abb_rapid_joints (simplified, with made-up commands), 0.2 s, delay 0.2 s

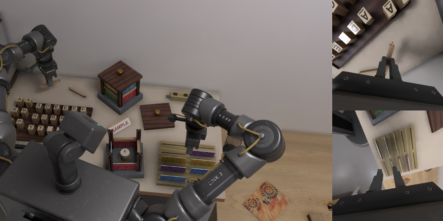R joints 133 36 -116 122 -73 30 -111, 440 -249 200, 0 0 -100, 97 24 0, 28. L joints 107 39 -125 61 -75 22 -103, 610 480 64, 1 1 -100, 55 84 1, 11. Torso joints 719. Base. Camera -323 -337 1266, 63 16 -76, 35 -93 10
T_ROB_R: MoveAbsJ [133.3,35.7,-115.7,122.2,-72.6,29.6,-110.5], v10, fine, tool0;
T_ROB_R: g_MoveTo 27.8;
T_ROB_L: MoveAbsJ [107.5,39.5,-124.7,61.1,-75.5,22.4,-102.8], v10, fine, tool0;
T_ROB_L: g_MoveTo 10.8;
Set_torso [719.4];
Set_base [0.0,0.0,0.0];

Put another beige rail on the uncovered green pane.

T_ROB_R: MoveAbsJ [133.2,35.7,-115.7,122.3,-72.5,29.5,-110.5], v10, fine, tool0;
T_ROB_L: MoveAbsJ [114.8,39.1,-123.6,84.3,-74.7,19.8,-68.3], v500, fine, tool0;
T_ROB_L: g_MoveTo 0.0;
